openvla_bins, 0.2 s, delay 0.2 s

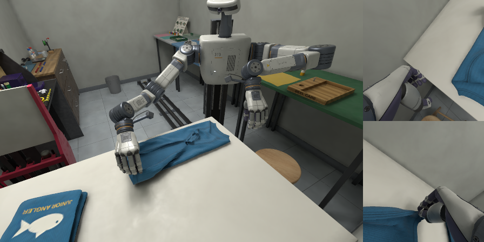R -154 172 611, 17 96 22, 26 17 -95, 0, tips 15 42 125, 23 51 126, 4 49 126, -12 47 122, -28 49 110. L 293 5 758, 5 81 58, -4 -58 81, 42, tips 15 -18 124, 21 -75 126, 4 -76 125, -12 -76 122, -27 -78 109. Base. Camera 1362, -5 -81 -58

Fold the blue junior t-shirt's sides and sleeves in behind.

122 125 138 123 126 123 0 128 128 128 128 128 128 128 128 128 128 128 128 128 128 128 128 128 128 128 128 128 112 128 128 128 128 128 128 128 128 128 128 128 128 128 128 128 128 128 128
